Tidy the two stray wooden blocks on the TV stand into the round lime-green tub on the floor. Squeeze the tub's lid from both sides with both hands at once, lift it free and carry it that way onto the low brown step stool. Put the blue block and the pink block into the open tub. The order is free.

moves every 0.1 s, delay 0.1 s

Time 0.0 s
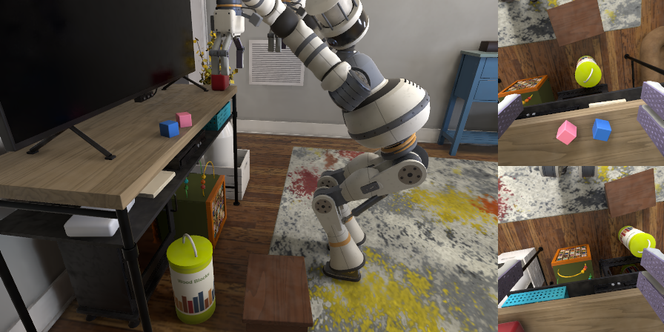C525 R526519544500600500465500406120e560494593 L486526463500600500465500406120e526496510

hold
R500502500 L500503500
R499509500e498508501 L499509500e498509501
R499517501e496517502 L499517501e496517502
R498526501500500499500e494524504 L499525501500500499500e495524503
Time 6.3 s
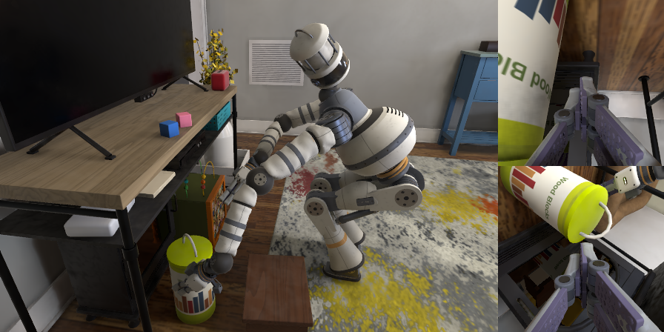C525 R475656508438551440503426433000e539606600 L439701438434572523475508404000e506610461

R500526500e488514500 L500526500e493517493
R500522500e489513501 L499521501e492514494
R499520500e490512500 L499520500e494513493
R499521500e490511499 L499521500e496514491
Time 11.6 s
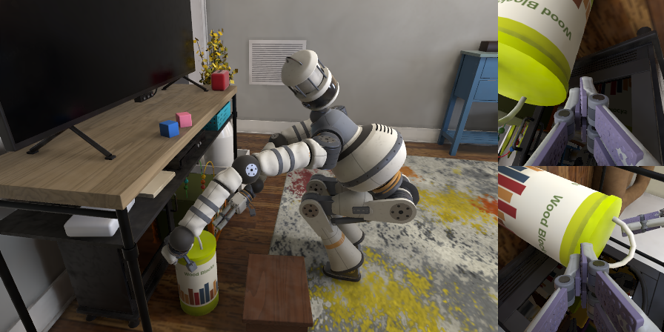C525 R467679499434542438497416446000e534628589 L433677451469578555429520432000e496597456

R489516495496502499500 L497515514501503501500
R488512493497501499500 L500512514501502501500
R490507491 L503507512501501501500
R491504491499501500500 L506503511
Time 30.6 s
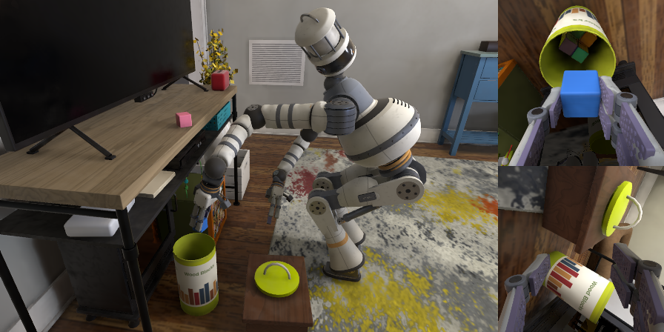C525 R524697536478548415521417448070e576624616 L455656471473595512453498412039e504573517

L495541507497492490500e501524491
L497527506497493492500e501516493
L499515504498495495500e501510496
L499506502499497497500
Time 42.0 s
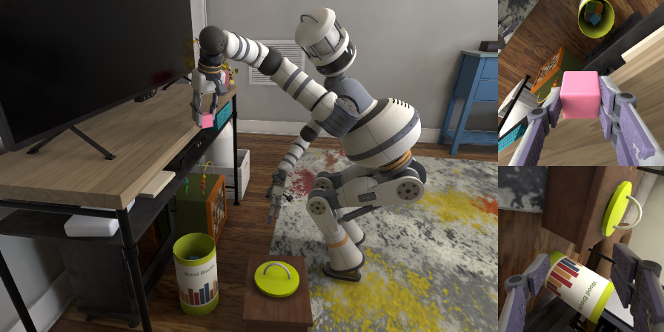C525 R524697536478548415521417448070e576624616 L465563477482595527419501442039e515525512

L507558489497499498500e490525511
L503559491497500499500e490526509
L500560493497500499500e489529507
L499559494497500500500e490531507
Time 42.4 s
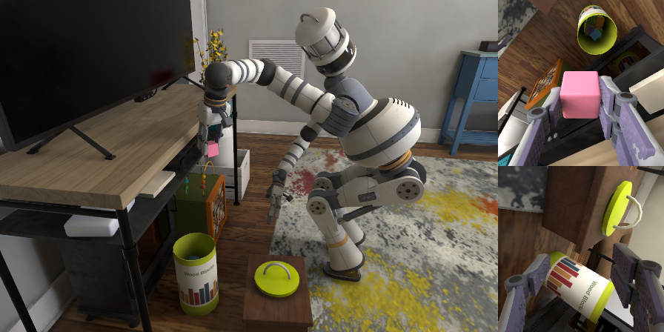C525 R524697536478548415521417448070e576624616 L468586473483596524419501441039e512534517

L498558494497500500500e490530504
L498558494497500500500e491530502
L497559495497500500500e492530501
L497558495e492532499
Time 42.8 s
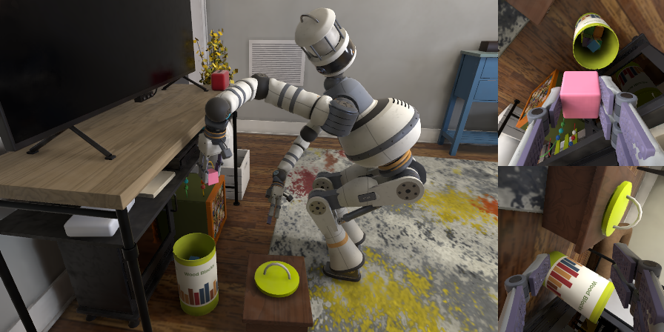C525 R524697536478548415521417448070e576624617 L467609471484596521419499441039e508546518

L496558495497500501500e493533498
L494558496e494533497
L493558497498499500500e495534495
L491558497498498500500e496534493
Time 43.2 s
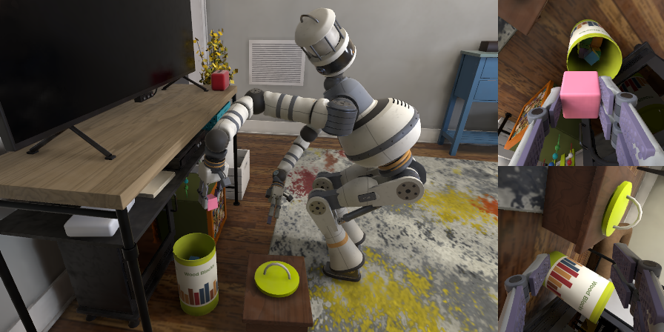C525 R524697536478548415521417448070e576624617 L465632469484597518419497441039e505559517

L489558498498498500500e497534491
L485557500499497500500e497534487
L482555502500497499500e498534485
L480549504500496499500
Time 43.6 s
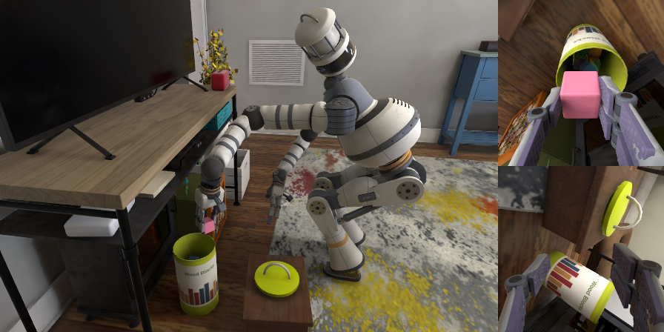C525 R524697536478548415521417448070e576624617 L459658468485598516421498439039e502576511

L479543506500495499500
L482531506500495500500
L487519505501497500500
L492508502
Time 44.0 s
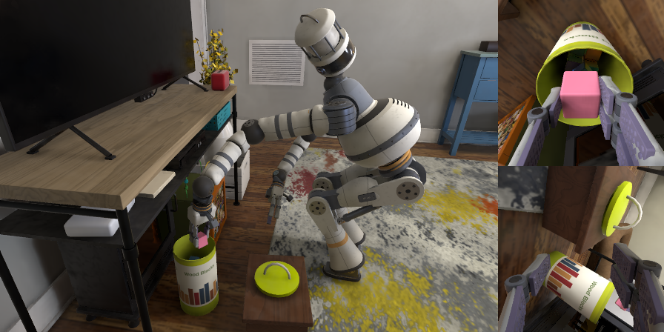C525 R524697536478548415521417448070e576624617 L453671470487598515424500435039e502584506

hold
hold
hold
hold
L499503502500499500500
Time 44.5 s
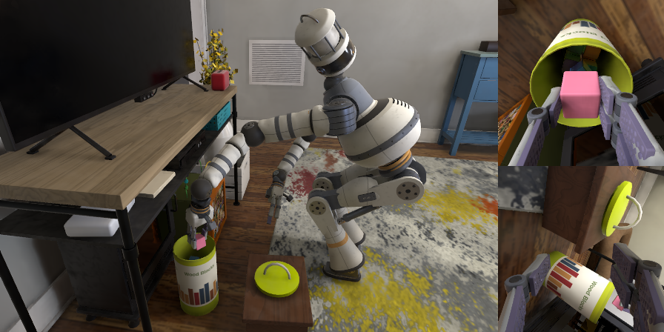C525 R524697536478548415521417448070e576624617 L452672470486598516425500434039e502585504

L497508503501499501500
L496516505502499502500
L494522506503499503500
L492527509504499504500
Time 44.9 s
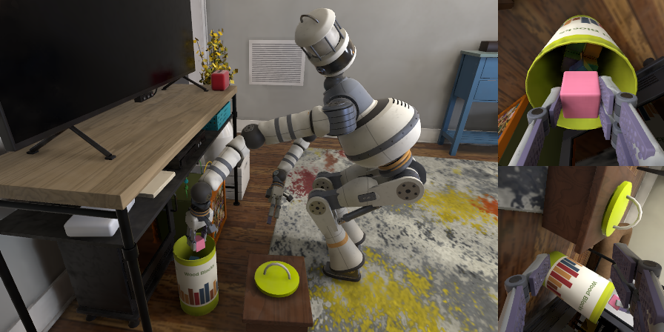C525 R524697536478548415521417448070e576624617 L450678472484597518426500433039e502588502

L491530510505499505500e506522485
L491530511505498505500
L492528510504498505500
L493524508
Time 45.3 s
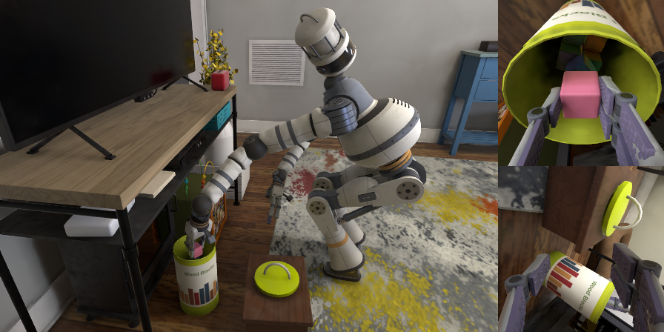C525 R524697536478548415521417448070e576624616 L447688476479595523427501432039e504595497

L494519506502499503500
L496516504
L497512503
L498508501
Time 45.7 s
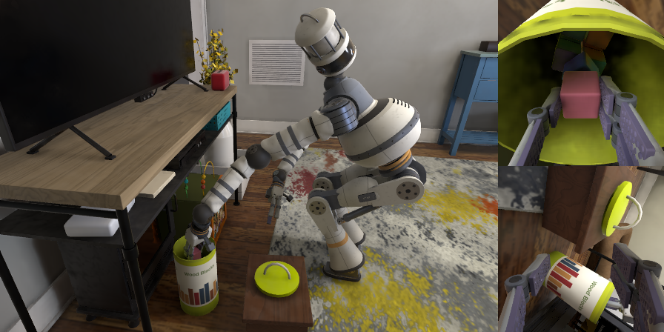C525 R524697536478548415521417448070e576624616 L445696478476594525428500431039e506601491

L499504501
L499502500
hold
hold
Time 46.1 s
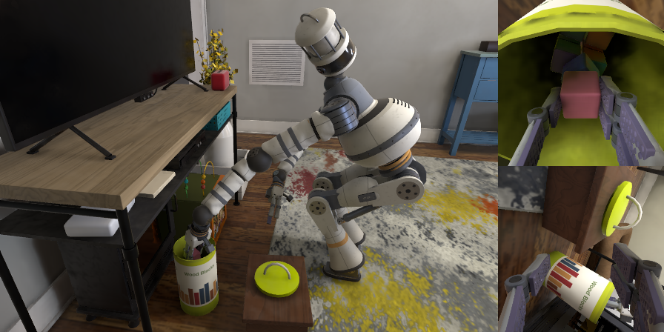C525 R524697536478548415521417448070e576624616 L445697478476594525428500431039e507603488

hold
L500501500500500500517
hold
hold
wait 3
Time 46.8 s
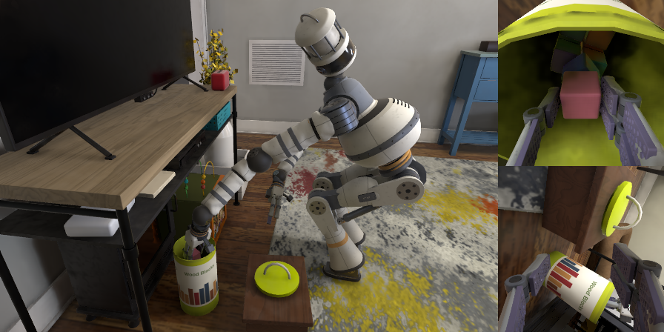C525 R524697536478548415521417448070e576624616 L445697479476594525428500431054e507603488

L500499499
L501496499
L503489497499501499500
L505481495498501499500
